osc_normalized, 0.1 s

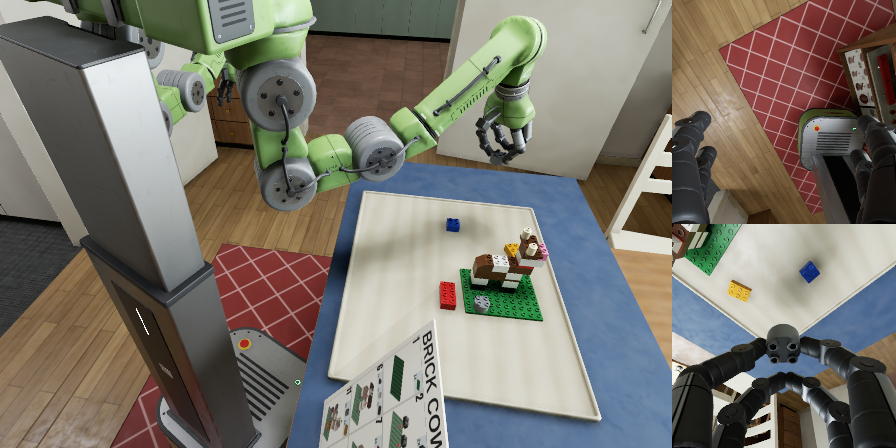R 492 -482 1123, 28 -8 -96, 28 96 1, 24, tips 18 -20 146, 18 20 146, -18 6 145, -18 -3 146. L 490 358 997, 0 0 -100, 0 -100 0, 126, tips 18 74 147, 18 -74 147, -18 -74 147, -18 74 147. Base. Camera -371 -637 1580, 62 44 -65, 58 -81 1

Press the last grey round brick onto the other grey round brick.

[-0.090, -0.113, -0.002, -0.001, -0.002, 0.106, 0.84, 0.000, 0.000, 0.000, 0.000, 0.000, 0.000, 0.000, 0.000, 0.000, 0.000, 0.000, 0.000, 0.000, 0.000, 0.000, 0.000, 0.000, 0.000, -1.00, 0.000, 0.000, 0.000, 0.000, 0.000, 0.000, 0.000, 0.000, 0.000, 0.000, 0.000, 0.000, 0.000, 0.000, 0.000]
